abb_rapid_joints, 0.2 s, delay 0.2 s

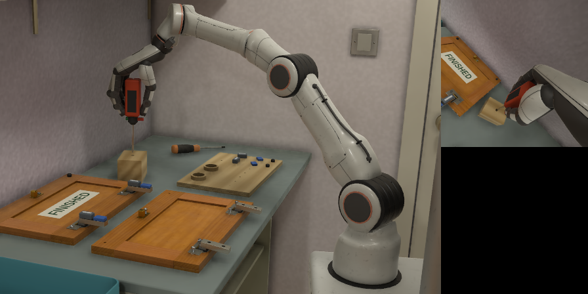R joints 37 37 44 0 84 -66, 706 -362 1010, 0 0 -100, 100 5 0, 36, tips 22 37 177, 30 94 179, 6 95 178, -17 87 173, -40 90 155. Torso joints 317. Camera 274 1383 1391, 10 -96 -26, -99 -11 3
MoveAbsJ [37.1,37.0,43.6,-0.2,84.0,-66.3], vmax, fine, tool0;
g_MoveTo 35.8;
Set_thumb [21.7,37.5,176.5];
Set_index [29.7,94.0,178.6];
Set_middle [5.7,95.2,178.2];
Set_ring [-17.3,87.4,172.6];
Set_little [-39.5,89.8,155.0];
Set_torso [317.1];

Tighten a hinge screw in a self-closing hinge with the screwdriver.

MoveAbsJ [37.8,30.4,52.7,2.3,83.6,-71.6], vmax, fine, tool0;
g_MoveTo 20.9;
Set_thumb [24.7,74.0,164.5];
Set_index [28.6,69.7,171.0];
Set_middle [6.3,82.4,173.8];
Set_ring [-17.3,87.3,172.6];
